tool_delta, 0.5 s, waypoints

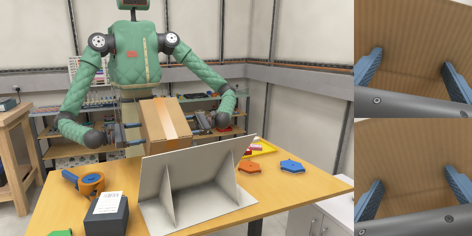R -178 373 982, 95 0 31, 27 48 -83, 91. L 22 371 1050, -95 0 -31, -27 -48 83, 88. Base. Camera 570, -1 30 95, 100 3 0

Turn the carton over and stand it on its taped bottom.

R515491505500500584499 L514509506500501416499 B500500500
